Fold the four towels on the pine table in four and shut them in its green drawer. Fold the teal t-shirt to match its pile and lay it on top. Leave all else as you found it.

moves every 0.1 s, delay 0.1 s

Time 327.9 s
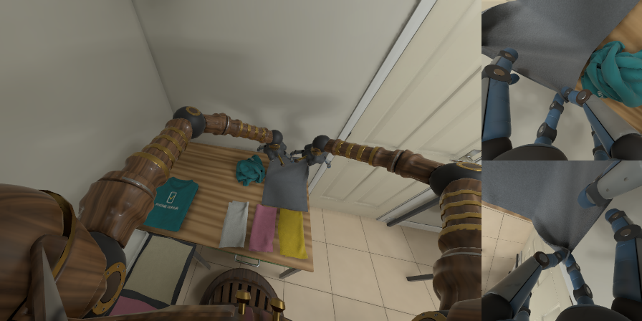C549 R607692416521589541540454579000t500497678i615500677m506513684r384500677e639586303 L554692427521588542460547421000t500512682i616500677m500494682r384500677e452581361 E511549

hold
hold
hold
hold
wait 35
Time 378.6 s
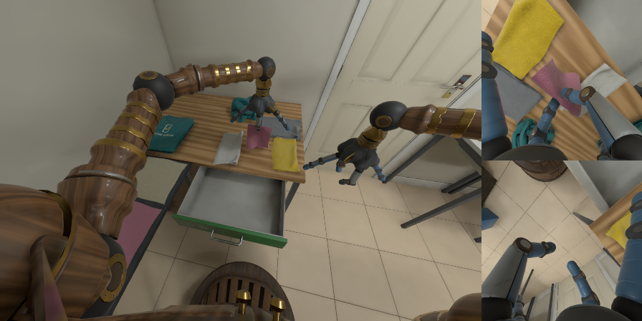C549 R601635346500600500519501598040t500470679i646500657m500530678r354500657e659532265 L522630420500600500476500403007t500511679i646500657m500484680r354500658e434555363 E511549

hold
hold
hold
hold
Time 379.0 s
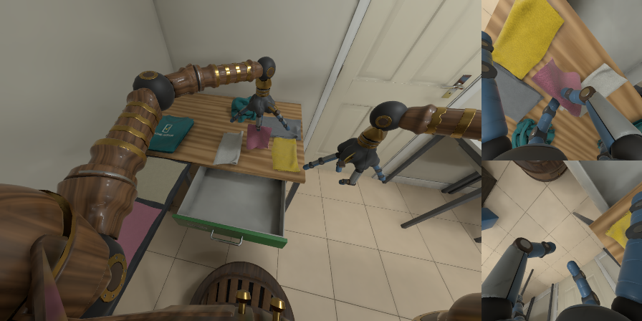C549 R601635346500600500519501598040t500470679i646500657m500530678r354500657e659532265 L522630420500600500476500403007t500511679i646500657m500484680r354500658e434555363 E511549

hold
hold
hold
hold
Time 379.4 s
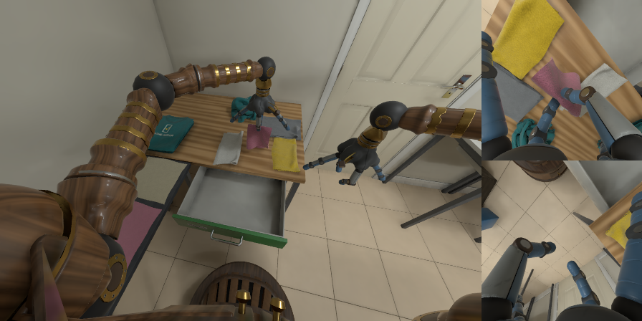C549 R601635346500600500519501598040t500470679i646500657m500530678r354500657e659532265 L522630420500600500476500403007t500511679i646500657m500484680r354500658e434555363 E511549

hold
hold
hold
hold
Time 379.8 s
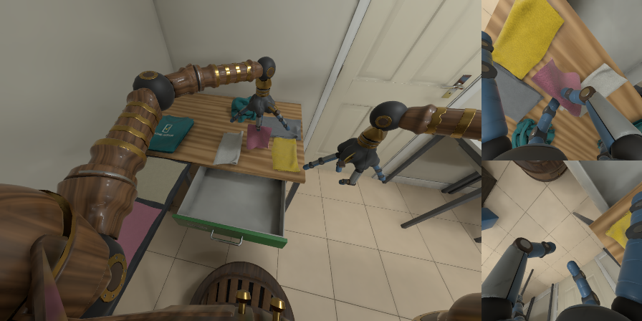C549 R601635346500600500519501598040t500470679i646500657m500530678r354500657e659532265 L522630420500600500476500403007t500511679i646500657m500484680r354500658e434555363 E511549

Li501500499r498500498
Li498500501r501500500
Li492500507r508500507
Lr508500507
Li492500506r508500507
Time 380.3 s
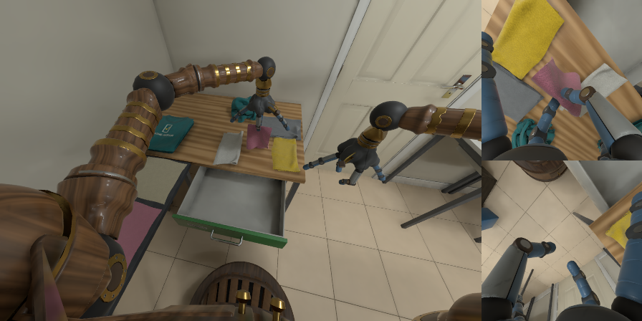C549 R601635346500600500519501598040t500470679i646500657m500530678r354500657e659532265 L522630420500600500476500403007t500511679i642500661m500484680r358500660e434555363 E511549

Li491500506r508500506
Li491500506r509500506
Li491500506r509500506
Li491500505r509500506
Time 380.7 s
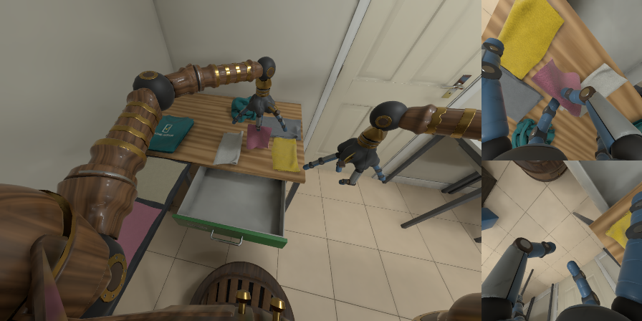C549 R601635346500600500519501598040t500470679i646500657m500530678r354500657e659532265 L522630420500600500476500403007t500511679i632500668m500484680r368500668e434555363 E511549

Li491500505r509500505
Li491500505r508500504
Li491500505
Li492500503r505500502
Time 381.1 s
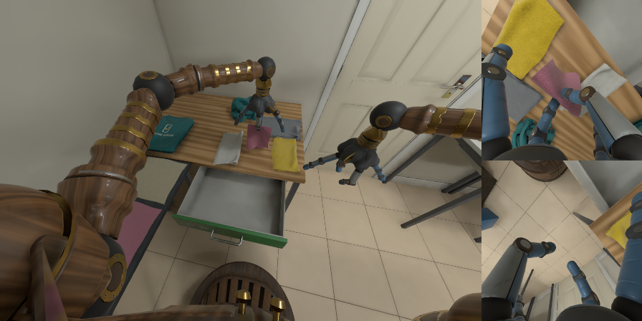C549 R601635346500600500519501598040t500470679i646500657m500530678r354500657e659532265 L522630420500600500476500403007t500511679i621500674m500484680r378500674e434555363 E511549

L498499498i495500502r505500502
L493499493500497500500i497500501r505500502
L486499488500493500500i496500501r505500502
L478499482500489500500r504500502
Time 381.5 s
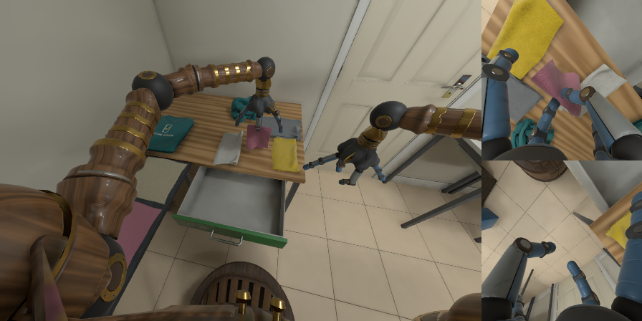C549 R601635346500600499519501598040t500470679i646500657m500530678r354500657e659532265 L520630418500600500479500402007t500511679i614500677m500484680r384500676e429554363 E511549

L473499477500486499500r504500501e469496496
L471500474499485499500i496500501e466495494
L470500474499485500500r502500500
L471500474499485500500i496500501r503500501
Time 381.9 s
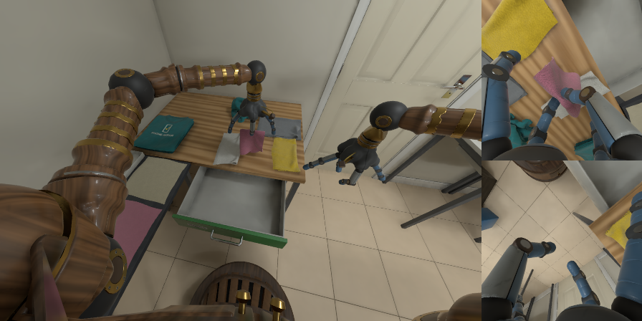C549 R601635346500600500519501598040t500470679i646500657m500530678r354500657e659532265 L509630409500600501500501400007t500511679i609500678m501484680r388500678e414552360 E511549

L471500474499484500500i497500501r504500501
L471500474499484500500i497500500m499509495e471496490
L471499474499485500500i497500500r503500500e472494489
L471499474499485500500r503500500e472495488
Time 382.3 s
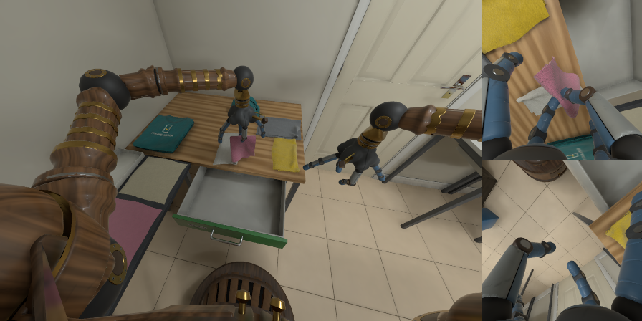C549 R601635346500600500519501598040t500470679i646500657m500530678r354500657e659532265 L497631398500600501524501403007t500510678i605500679m502484680r392500678e399549355 E511549

L471500475499485500500i497500500r503500500
L471501475499484500500i496500500r504500501
L471501476499484500500r504500501
L472502477499485500500i496500500r504500501
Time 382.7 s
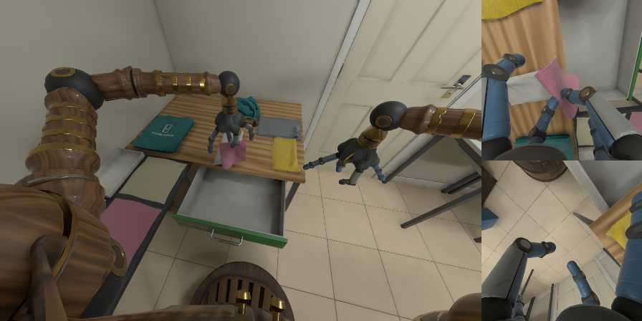C549 R601635346500600500519501598040t500470679i646500657m500530678r354500657e659532265 L484631387500600501547501412007t500510678i601500679m503483680r396500679e385548348 E511549

L473504478499485500500i496500500e476498485
L474507480499484500500i496500500r503500500e480497486
L475509481499484500500i496500500
L475510482499484500500i496500500r502500500
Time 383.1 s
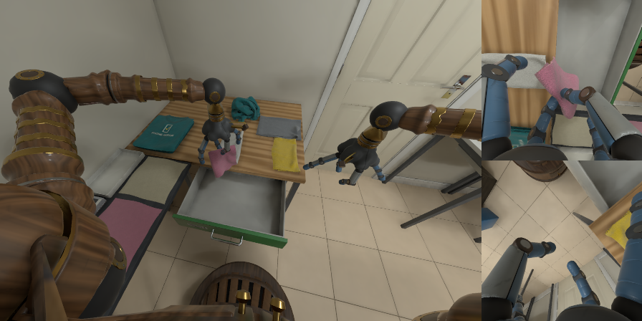C549 R601635346500600500519501598040t500470679i646500657m500530678r354500657e659532265 L473634378500600501566500425007t500510678i596500679m504483680r400500680e374547341 E511549

L475510483499484500500i496500500r503500500
L476510483499484500500i496500500
L476510483499484500500r503500500
L476511483499484501500i498500500r503500500
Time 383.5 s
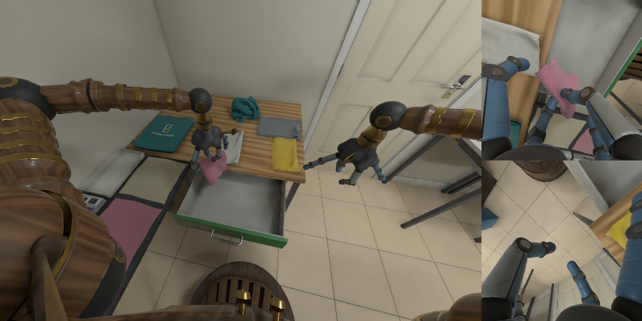C549 R601635346500600500519501598040t500470679i646500657m500530678r354500657e659533265 L462638371501600500583499444007t500509678i592500679m504483680r403500680e364549333 E511549

L476511483500484501500e483502484
L476511483500484500500m495509496r503500500e483500482
L477511484500485500500r503500500
L480513486500487500500
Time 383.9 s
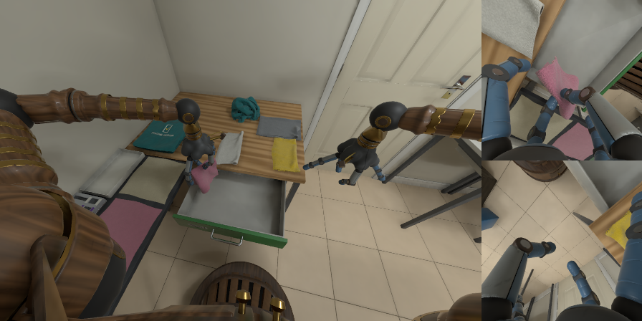C549 R601635346500600499519501598040t500470679i646500657m500530678r354500657e659533266 L451644364500600500594500466007t500509678i591500679m505483680r406500679e356549325 E511549

L484516489500489500500r503500500
L488520492500494500500
L492522495
L494524497
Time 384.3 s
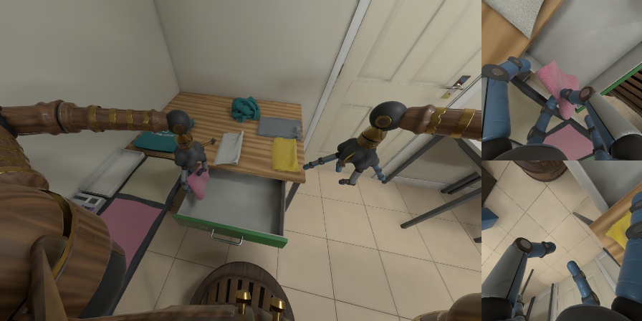C549 R601635346500600500519500598040t500470679i646500657m500530678r354500657e660533266 L445652360501600500598499478007t500509678i591500679m505483680r409500679e352555321 E511549

L494525498e501514502
L495526497e501514502
L495524497500500500500e500515501
L496519498e500512501
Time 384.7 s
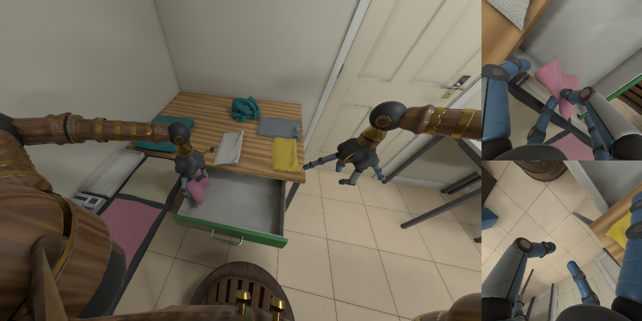C549 R601635346500600499519501598040t500470679i646500657m500530678r354500657e660532266 L443663359500600500598500478007t500509678i591500679m505483680r409500679e351561321 E511549

L497514498
L499507498
hold
hold
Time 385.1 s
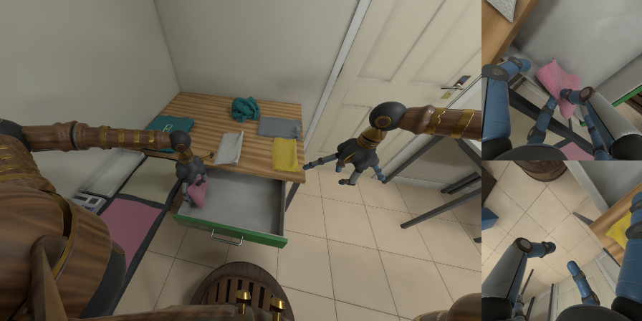C549 R601635346500600499519501598040t500470679i646500657m500530678r354500657e660533266 L442669359500600500598500478007t500509678i591500679m505483680r409500679e351564321 E511549

hold
hold
hold
hold
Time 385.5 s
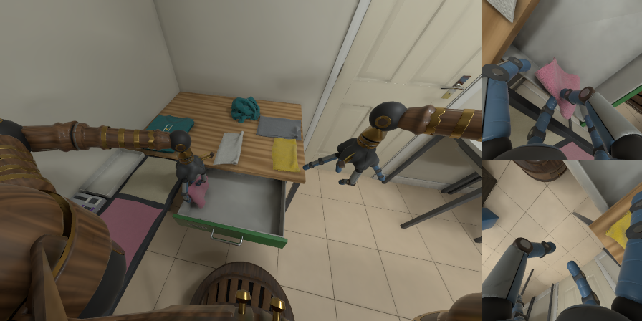C549 R601635346500600499519501598040t500470679i646500657m500530678r354500657e660533266 L442669359500600500598500478007t500509677i591500679m505483680r409500679e351564321 E511549

hold
hold
hold
hold
